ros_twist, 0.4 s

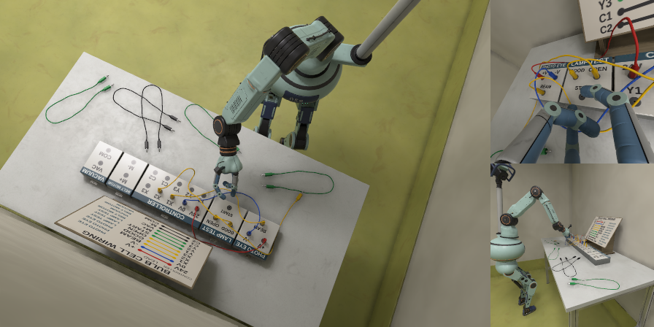R 536 -257 124, 83 17 -53, -35 -58 -74, 33, tips 0 28 103, 20 12 147, -20 11 146. Base. Camera 871 -331 1531, -31 8 -95, -9 99 11

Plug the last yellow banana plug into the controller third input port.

twist: {linear: {x: -0.009, y: 0.053, z: -0.008}, angular: {x: -0.45, y: -0.12, z: 0.59}}
gripper: {position: 0.033}
thumb: {thumb_x: 0.000, thumb_y: 0.000, thumb_z: 0.000}
index: {index_x: 0.000, index_y: 0.000, index_z: 0.000}
middle: {middle_x: 0.000, middle_y: 0.000, middle_z: 0.000}
cmd_vel: {linear: {x: 0.000, y: 0.000}, angular: {z: 0.000}}
